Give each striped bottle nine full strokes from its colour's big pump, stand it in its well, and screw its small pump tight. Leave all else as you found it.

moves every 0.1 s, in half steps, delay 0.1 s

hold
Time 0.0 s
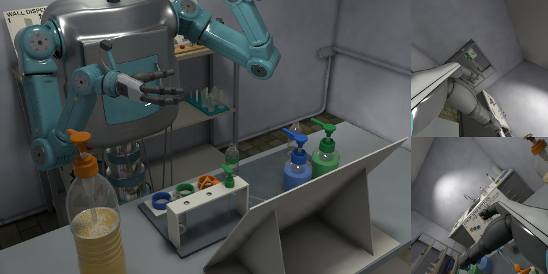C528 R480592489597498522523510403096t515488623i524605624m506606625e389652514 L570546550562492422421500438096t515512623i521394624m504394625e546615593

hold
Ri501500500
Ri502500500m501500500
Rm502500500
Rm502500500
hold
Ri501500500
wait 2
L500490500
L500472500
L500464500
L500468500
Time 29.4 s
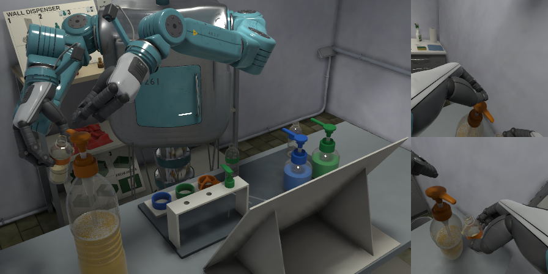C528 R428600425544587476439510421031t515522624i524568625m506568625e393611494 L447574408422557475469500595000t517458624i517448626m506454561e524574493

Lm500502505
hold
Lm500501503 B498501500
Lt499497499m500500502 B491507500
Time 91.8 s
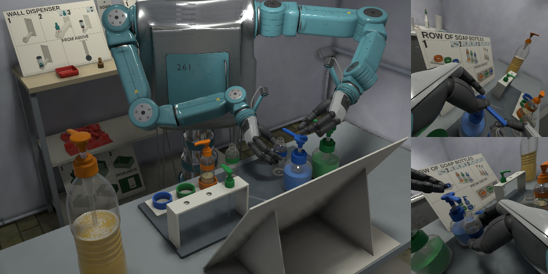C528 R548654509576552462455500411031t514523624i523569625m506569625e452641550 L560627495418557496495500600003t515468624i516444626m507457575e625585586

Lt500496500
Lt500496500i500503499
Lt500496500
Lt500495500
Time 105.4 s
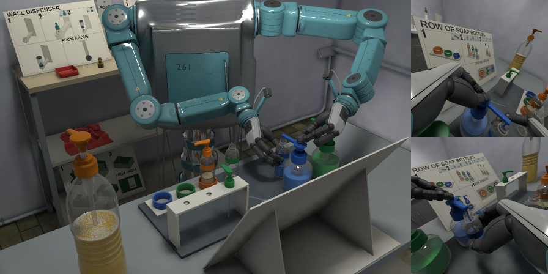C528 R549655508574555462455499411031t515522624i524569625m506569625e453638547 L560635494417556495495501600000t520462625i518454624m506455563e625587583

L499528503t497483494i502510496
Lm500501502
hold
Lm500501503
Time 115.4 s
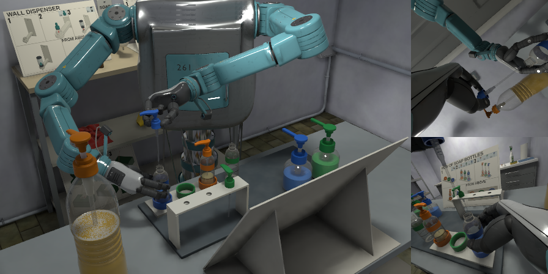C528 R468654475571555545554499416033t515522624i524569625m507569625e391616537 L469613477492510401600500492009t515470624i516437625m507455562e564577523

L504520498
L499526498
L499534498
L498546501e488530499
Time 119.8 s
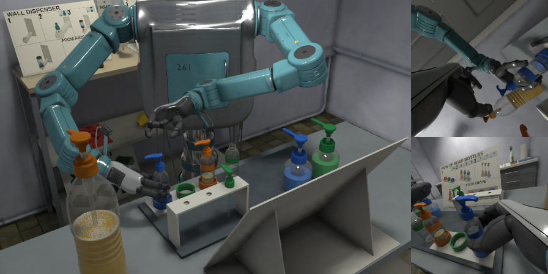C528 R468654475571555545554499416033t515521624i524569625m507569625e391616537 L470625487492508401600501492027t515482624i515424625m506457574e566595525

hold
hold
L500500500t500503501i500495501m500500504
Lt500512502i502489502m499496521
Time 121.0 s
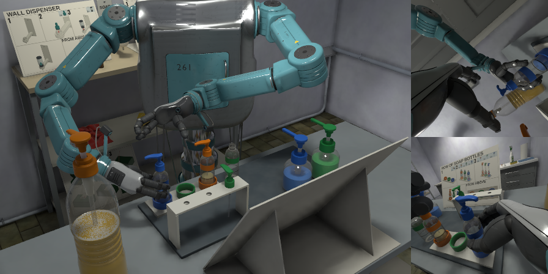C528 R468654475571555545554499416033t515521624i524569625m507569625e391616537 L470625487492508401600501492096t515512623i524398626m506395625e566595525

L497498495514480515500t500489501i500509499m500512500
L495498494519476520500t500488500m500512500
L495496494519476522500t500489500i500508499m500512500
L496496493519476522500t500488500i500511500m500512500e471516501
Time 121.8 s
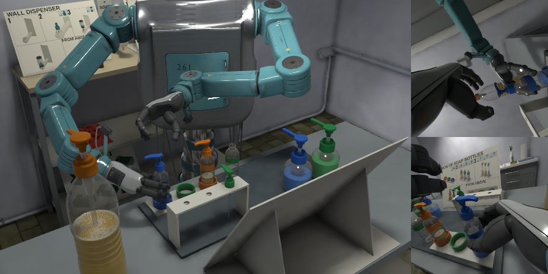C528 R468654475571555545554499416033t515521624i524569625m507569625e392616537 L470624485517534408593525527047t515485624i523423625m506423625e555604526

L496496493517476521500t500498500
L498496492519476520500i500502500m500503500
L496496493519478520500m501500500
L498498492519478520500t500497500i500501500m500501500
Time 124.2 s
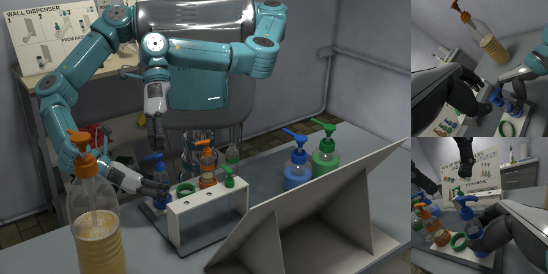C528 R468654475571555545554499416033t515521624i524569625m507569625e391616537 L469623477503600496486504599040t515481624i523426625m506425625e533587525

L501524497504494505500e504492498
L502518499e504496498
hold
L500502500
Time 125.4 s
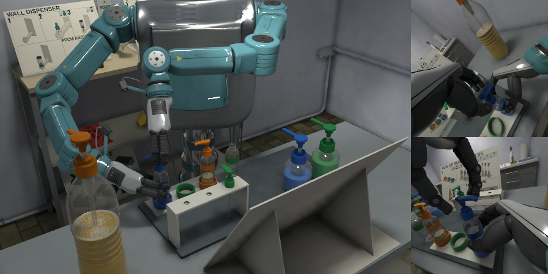C528 R468654475571555545554499416033t515521624i524569625m507569625e391616537 L469635476500600499482501598040t515481624i523426625m506425625e534588524

L500522500t500495500i500504500m500505500
L500514500i500504500m500505500
L500508500t500495500i500504500m500505500
Lt500496500i500504500m500505500
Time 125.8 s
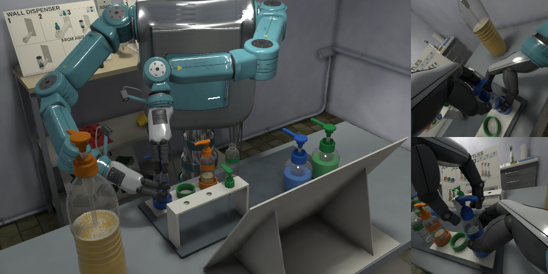C528 R468654475571555545554499416033t515521624i524569625m507569625e391616537 L469639476500600499482501598032t515477624i523429625m506430625e534590525

L500502500t500496500i500504500m500505500
Lt500496500i500504500m500505500
Lt500495500i500504500m500505500
Lt500495500i500504500m500505500
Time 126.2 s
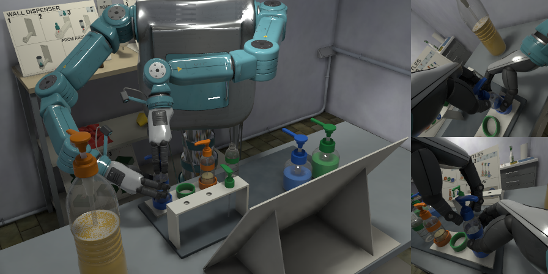C528 R468654475571555545554499416033t515521624i524569625m507569625e391616537 L469640476500600499482501598022t515472625i523434625m506436625e534590525

Lt500501500i500504500m500505500
Lt500501500i500505500m500501500
Li500505500
Lt500494499i500501500m500503499
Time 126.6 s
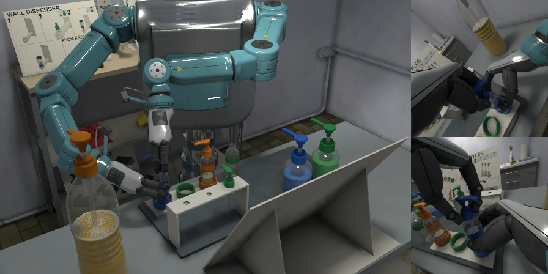C528 R468654475571555545554499416033t515521624i524569625m507569625e391616537 L469640476500600499482501598019t515473625i524438626m506439626e534590525

Lt501484496i499504498m500507497
Lt502478493i499507497m500510496
Lt502480494i499508497
Rt501513498i499494499m500494498 L500500500500504500500t502479493i498510496m499511495
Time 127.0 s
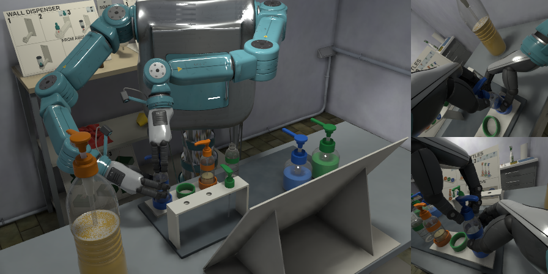C528 R468654475571555545554499416033t515522624i524569625m507569625e391616537 L469640476500600499482501598015t515469624i524439625m507440625e534590525

Rt501522494i499490497m499490496 L500500500501536502500t502478493m499512495
Rt502529491i498486496m499487495 L500500500501574502500t502477492i498511497
Rt502530491m499487495 L502500499500594500500t502475491i498511496m499512495e578500491
Rt502530491i498485496m500486495 L500500500500598500500t501473489i498513495m499513494
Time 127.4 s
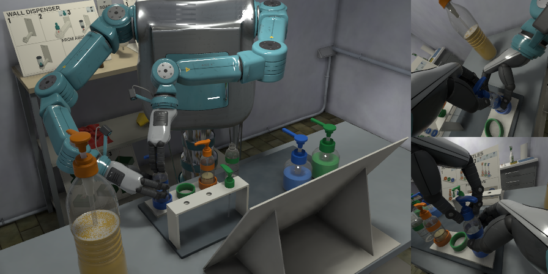C528 R468654475571555545554499416031t515522624i524568625m506569624e391616537 L469640476500600500518500598014t516469624i524439625m506441625e546591523

L498500501500598500500t502471488i498515494m499514493
L500500500501596502500e533500499
L502500499501590502500t501472488
L502500499500586500500
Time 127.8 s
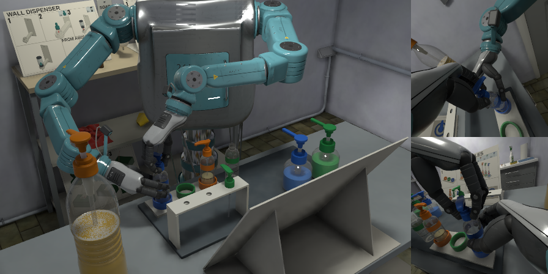C528 R468654475571555545554499416031t515522625i524568625m507568624e391616537 L469640476500600500578500563013t517468624i525439625m505441625e553591523

L500500500500586500500
L500500500500586500500e438502501
Rt501521495i499491497m499491497 L500500500500576500500
Rt500505499i500498499m500498499 L498498501500542500500e453482503
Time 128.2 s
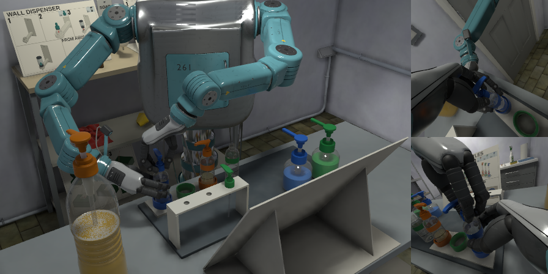C528 R468654475571555545554499416031t515522625i524568625m507568624e392616537 L469640476500600500600500505013t516468624i525439625m505441625e542593524

Rt500499500i500501500m500501500
Rt500499500i500501500m500501500 L502496499499498498500
Rt500499500i500502500m500502500 L502496499500486500500
Rt499498500i500502500m500502500 L501498497499454498500
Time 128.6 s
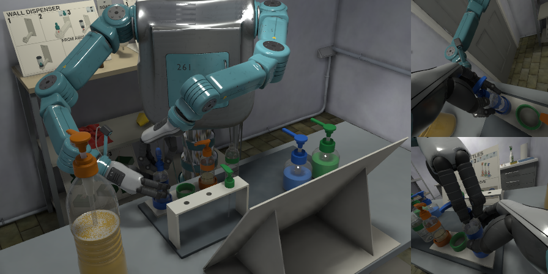C528 R468654475571555545554499416035t516520625i524570625m507570624e391616537 L469640476500600501600500496013t516468624i525439625m505441625e542591523

Rt499496499i500505500m500505500 L502500499499428498500e568478494
Rt500497499i499506500 L501498502498420501500
Rt500499500i500504501m499504501 L499500503499420503500
Ri500501500m499501500 L499500503501420502500e513488500
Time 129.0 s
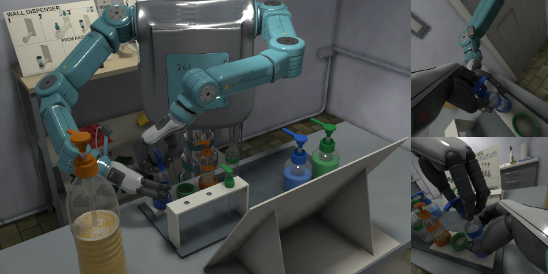C528 R468654475571555545554499416044t515517624i524576625m507575625e391616537 L469640476501600500589500545013t515468624i525439625m505441625e553585522

Rm499501500 L499500503501416502500
Rt500501500 L500498500501410502500
L499498498500406500500
L499500498500406500500e437518504
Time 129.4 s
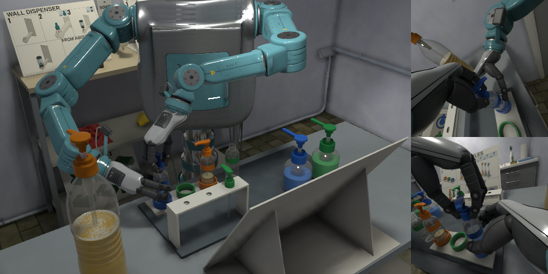C528 R468654475571555545554499416043t515517625i524575625m506576625e392616537 L469639476500600500545500589013t515468624i525439625m505441625e548584522

L498500501500406500500
Rt500505500i500496500m500496500 L500500500500426500500
L500500500
Rt500505500i500496500m500496500 L501502502
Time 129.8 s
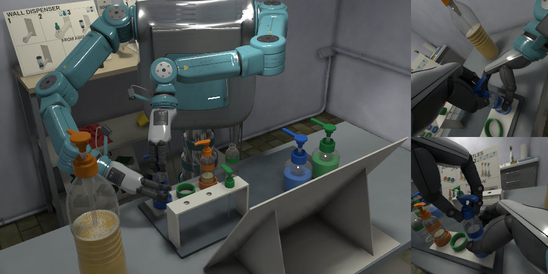C528 R468654475571555545554499416039t515519624i524574625m506574625e392616537 L469639476499600500489500599013t515468624i525439625m505441625e537587524

Rt500504500i500496501m500496501 L501504502500504500500t502473489i496516494
Rt500499500m500496501 L500504500500526500500
Ri500495500m500495500 L500502500502560499500
Rt500502499i500498499m500499499 L500500500502584499500
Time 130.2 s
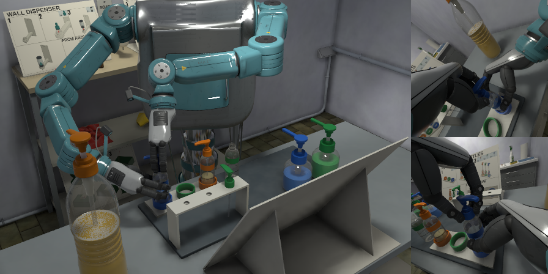C528 R468654475571555545554499416035t515521625i524570626m506570626e392616537 L469640476500600500502500600013t516468624i524439625m505441625e542587523

Rt501514497i499494498m500495498 L502500499500592500500e564502495
Rt502526493i498490497m500491496 L501502502500594500500
Rt503533490i498485496m500486495 L501502502500592500500
Rt503531490 L500500500501588502500e516506501
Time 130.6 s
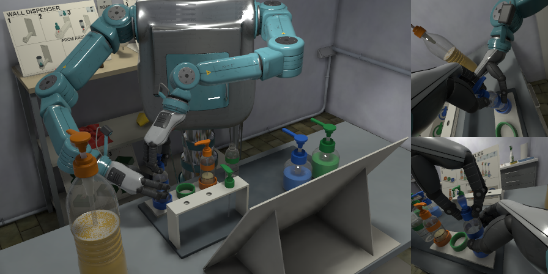C528 R468655475571555545554499416031t515522624i524568625m506569625e391617537 L469640476501600500564500577013t516468624i524438625m505441625e553589523

L502500499501584502500
L501500497502582499500
L500502500502584499500
Rt502524493i498488497m499489496 L500502500500582500500e427500505
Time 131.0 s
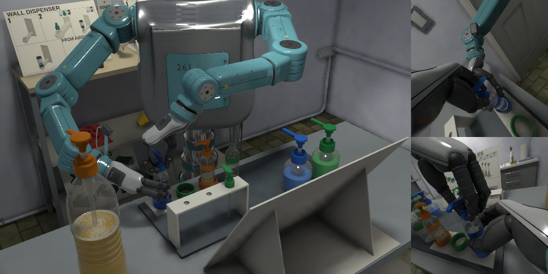C528 R468654475571555545554499416030t515523624i524568625m507569625e391616537 L469640476500600500597499525013t516468624i524438625m505441625e547592523

Rt501509498i499495499m500496499 L499500503500554500500
Rt500499500i500501500m500501500 L500498500498518501500
Rt500499500i500501500 L501498502500500500500
Rt500499500i500502500m500502500 L502498499500492500500t500473489
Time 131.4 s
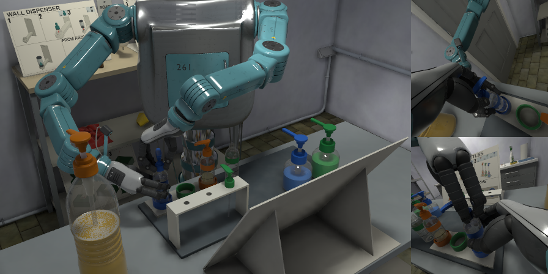C528 R468654475571555545554499416034t515521624i524569626m507570625e391616537 L469640476499600500600501494013t516468624i524438625m505441625e541591524

Rt500499500i500502500m500502500 L501498497499464498500
Rt500496500i500506500m500505500 L500498500499434498500e565478493
Ri500506500 L501498502500420500500
Rt500498500 L501500502501420502500
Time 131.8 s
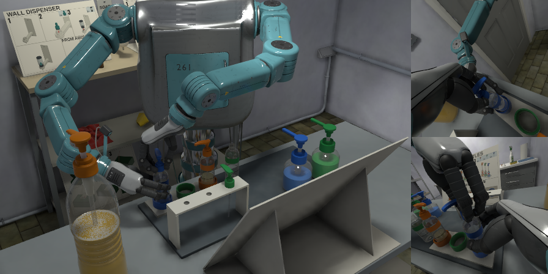C528 R468654475571555545554499416040t515519624i524574626m507574625e391616537 L469640476501600500596499527013t514468624i524439625m505441625e551587523

Ri500501500 L499500503501420502500e517476498
L498500501500416500500e501502502
L500498500500412500500
L499498498498408501500t503473489
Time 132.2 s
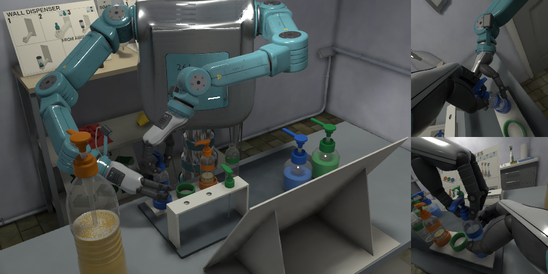C528 R468654475571555545554499416044t515517624i524576626m507576625e392616537 L469640476500600501563499577013t514468624i524439625m505441625e551585522

L499498498498406501500e444512503
L498498501500406500500
Rt500504500i500495500m500496500 L500500500500416500500
Rt500505500i500494500m500495500 L498500501500454500500
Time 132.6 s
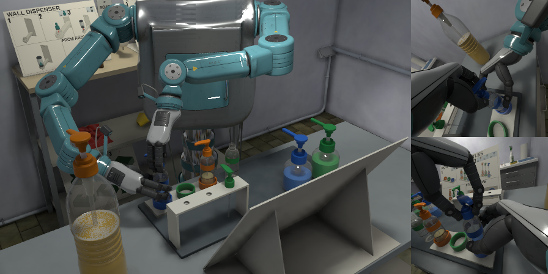C528 R468654475571555545554499416043t515518624i524576626m507576625e392616537 L469640476499600500501500600013t514468624i524439625m505441625e538587524

Rt500505500i500494500 L500502500
Rt500505500i500494500m500495500 L503504501502502499500
Rt500499500i500498500m500495500 L501504502501516497500
Rt500502500i499497500m500499500 L498502501499550498500t504472489i497517493
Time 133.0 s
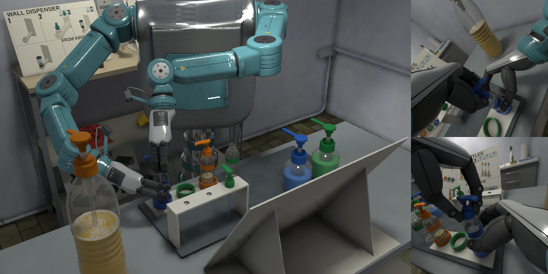C528 R468654475570555545554499416034t515521625i524570626m507571625e392616537 L469640476499600500490500600013t514468624i524439625m505441625e538587524

Rt501514497i499493498m500496498 L500502500500578500500
Rt502526493i498488496m499491496 L503500501501592502500
Rt503532490i498485495m499487495 L503500501501594502500
Rt503530490 L500502500500592500500
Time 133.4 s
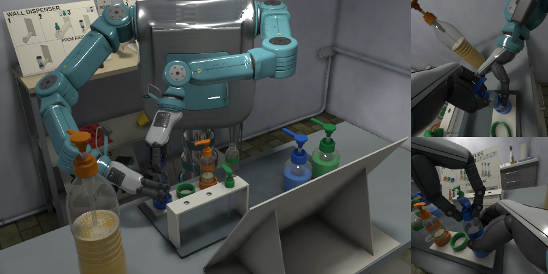C528 R468654475571555545554499416031t515523624i524568625m506569624e392616537 L469640476500600500546500589013t515468624i525439625m505441625e551589523

Rt503531490i498485496m500487496 L500502500500590500500e520500499
L500500500501586502500
Rt503530490 L501500497502584499500
L499502498502584499500
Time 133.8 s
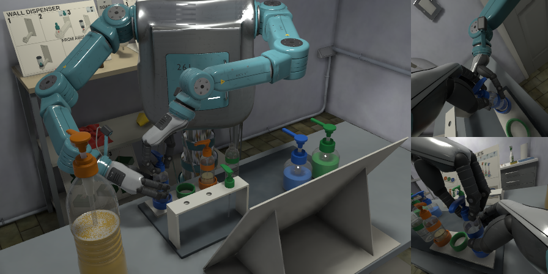C528 R468654475571555545554499416031t515523624i523568625m507569625e391616537 L469640476500600500590500543013t515468624i525439625m505441625e551591523

L500502500500584500500e431502505
L501502502501564502500
L501500502500530500500
hold
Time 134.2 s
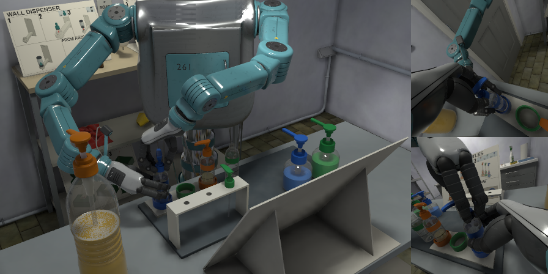C528 R468654475571555545554499416031t515523624i523568625m507570625e392616537 L469640476499600501600501493013t514468624i525439625m505441625e539591524

hold
Rt503528491
Rt501514497i499493498m500494498 L500500500500498500500
Rt500499500i500501500m500500501 L500498500500496500500
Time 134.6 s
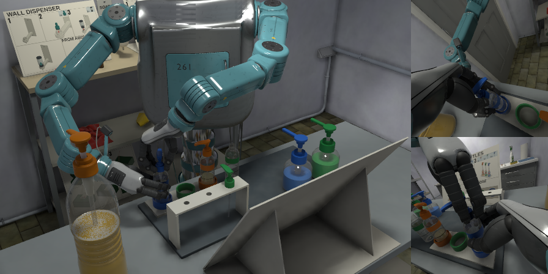C528 R468654475571555545554499416031t515523624i523568625m507569625e392616537 L469640476500600501600500493013t514468624i525439625m505441625e540591524

Rm500501500 L500498500500496500500
Rt500499500i500502500m500502500 L502498499499490498500
Rt500499500i500502500m500502500 L501498497499462498500t505472489i496518493e546488493
Rt500498500i500503500m500503500 L500498500500432500500
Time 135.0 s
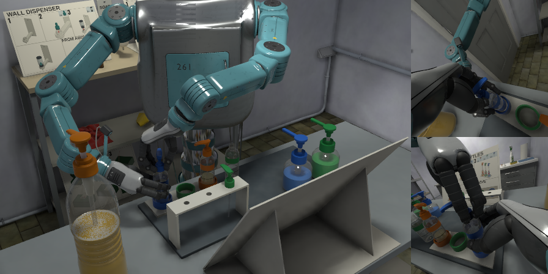C528 R468654475571555545554499416036t515521625i524571626m507572625e392616537 L469640476500600500600500501013t514468624i525439625m505441625e544590523

Rt500495500i500506500m500505500 L501498502500420500500
Rt500497500i500504500 L499498503499420503500
Rm500502500 L499500503499420503500e517480498
L501500502501416502500e500508500
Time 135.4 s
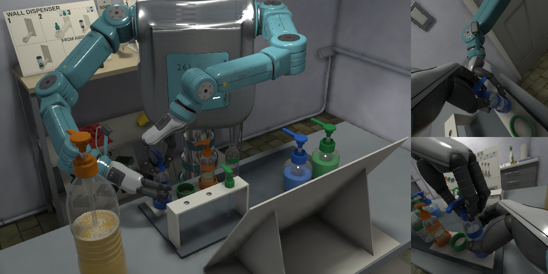C528 R468654475571555545554499416044t515517625i524576626m507576625e391616537 L469640476500600500583500555013t516469624i524439625m505442625e553584522

Rt500501500 L499500498501410502500
L497498499500408500500
L497498499500406500500e440512505
L499498498500406500500
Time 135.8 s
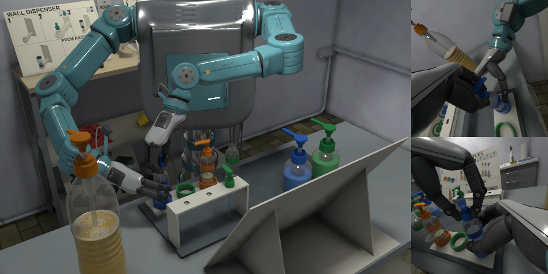C528 R468654475571555545554499416043t515518625i524576626m507576625e391616537 L469640476500600500532500595013t516469624i524439625m505442625e545586523

Rt500505500i500495500m500496500 L500500500499420498500
Ri500494500m500495500 L501502502499458498500
Rt500505500i500494500 Lt502472489
Rt500505500i500494500m500495500 L503504501500502500500
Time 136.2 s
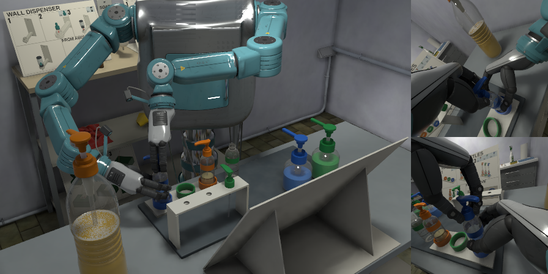C528 R468654475571555545554499416036t515521625i524572626m507573625e392616537 L469640476499600499488500599013t516469624i524439625m505442625e537588524

Rt500504499i500497499m499499499 L500502500500518500500
Rt502515496i499493498m499494498 L498502501502554499500
Rt503526492i498488496m499489496 L500502500502582499500
Rt503531490i498485496m500487496 L503502501500592500500
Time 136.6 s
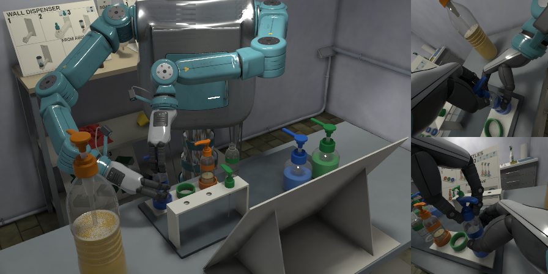C528 R468655475571555545554499416033t515522624i524570625m506571625e392616537 L469640476500600500515500599013t516469624i524439625m505442625e545589523

L500502500500594500500e557502499
Ri499485496m500487496 L500502500501592502500
Rt504530490 L500502500501590502500e520504499
L502502499500586500500
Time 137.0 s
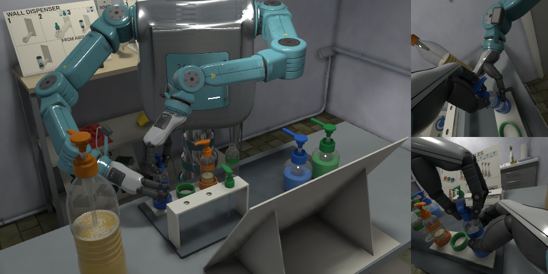C528 R468655475571555545554499416031t514523624i524569625m507571625e391617537 L469641476500600500574500568013t516469624i524439625m505442625e553589523

L501500497500582500500
L500502500502582499500
Rt503527491i498486496m499488496 L500504500502584499500e426502507
Rt501512497i499494498m500494498 L500502500501560502500
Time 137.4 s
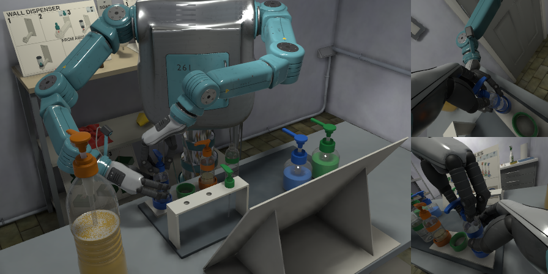C528 R468655475570555545554499416031t515523624i524569625m507571625e391616537 L469641476500600501599500512013t516469624i524439625m505442625e544592523

Rt500499500i500501500m501500500 L500498500
Rt500499500m500501500 L501500502499502498500
Rt500499500i500502500m500502500 L502498499499494498500t501472489i496518492m501512495
Rt500499500i500502500m500502500 L501498497499470498500
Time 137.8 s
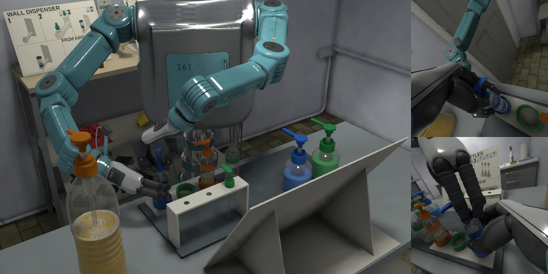C528 R468654475571555545554499416035t515521624i524571625m507572625e392616537 L469640476500600501600500495013t516469624i524439625m505442625e541591524

Rt500497500i500504500m500504500 L499500498499440498500e564484495
Rt500495500i500504500m500504500 L501500502498422501500i498517493m499511495
Rt501497500m499502500 L501498502499420503500
L499498503501422502500e521472498
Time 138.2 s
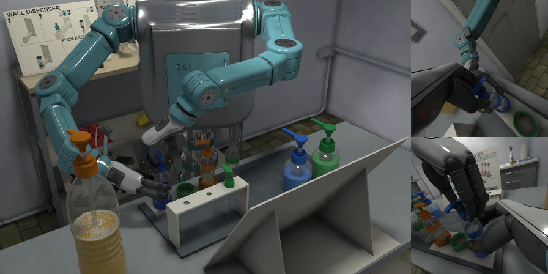C528 R468654475571555545554499416043t514518624i524575625m507576625e392616537 L469640476501600500592500539014t515470625i522439625m507441625e552586523

Rt500501500 L499500503501418502500e502498499
Rt500501500 L498500501501412502500
L499498498501408502500
L497498499500406500500e445512502
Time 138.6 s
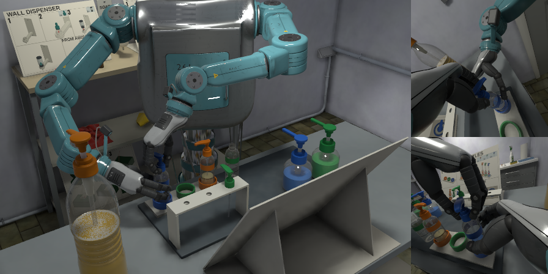C528 R468654475571555545554499416043t515518624i524576625m506576625e392616537 L469640476500600500553500585014t515470624i522439625m507441625e550585522

L497498499500404500500
Rt500503500i500497500m500498500 L500500500500410500500
Rt500505500i500495500m500495500 L501500502499446498500
Rt500505500i500495500 L501502502
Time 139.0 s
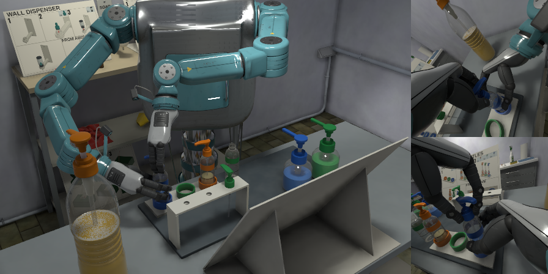C528 R468654475571555545554499416041t515519624i524574625m506575625e391616537 L469640476499600500491500600014t515470624i522439625m507441625e537588524

Rt500505500i500495500m500495500 L502504499502500499500
Rt500499500i500495500m501500500 L500504500502510499500
Rt500501500i500499500 L501502502500542500500
Rt501512498i499495499m500495499 L501502502500576500500
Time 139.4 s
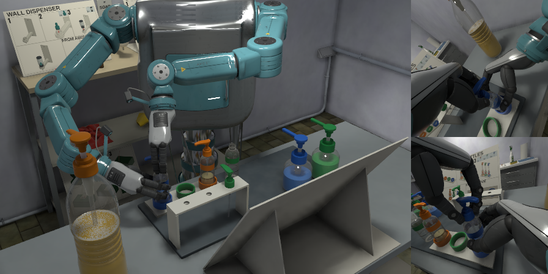C528 R468654475571555545554499416035t515520625i524569626m506571625e391617537 L469641476500600500495500600014t515470624i522439625m507441625e540588523

Rt502525493i498491497m499489496 L503502501500590500500
Rt503532490i498486496m499486495 L500502500500594500500t501471488m499512494
L498502501500594500500
Rt503531490i499486496m500486496 L500502500501590502500e525502501
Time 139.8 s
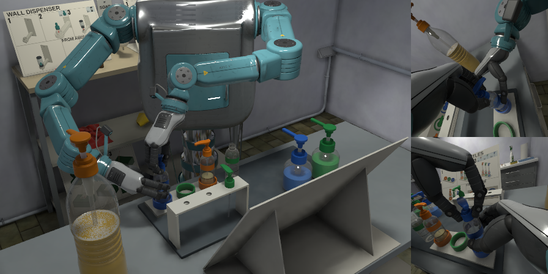C528 R468654475571555545554499416032t515523624i523569625m506570625e391617537 L469641476500600500558500582014t515470624i522439625m506441625e552590523

L502502499503586501500
L502502499500582500500
L501502497500582500500
L502502499500584500500e434504501
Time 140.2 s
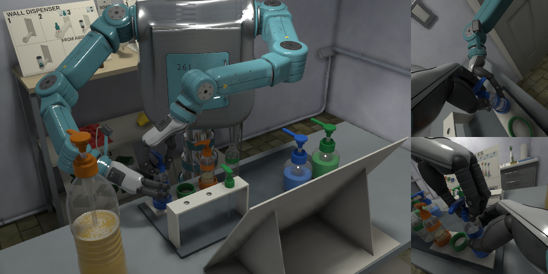C528 R468654475571555545554499416031t515523624i524569625m507570625e392616537 L469641476500600500595500532014t515469624i522439625m506441625e549593523

L500502500500570500500
L500500500498538501500
hold
L503500501499502498500
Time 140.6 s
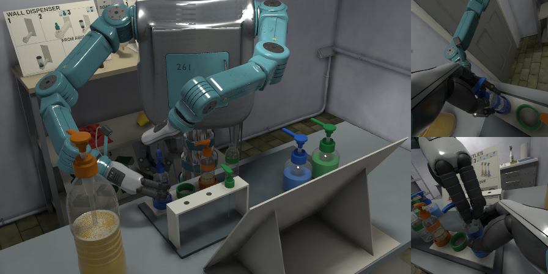C528 R468654475571555545554499416031t515523624i524569625m507570625e392616537 L469641476499600500600501493014t515469624i522439625m506441625e540592524

hold
hold
Rt501517495i499492498m499492497 L500500500500498500500
Rt500502500i500499500m500499500 L500498500500496500500
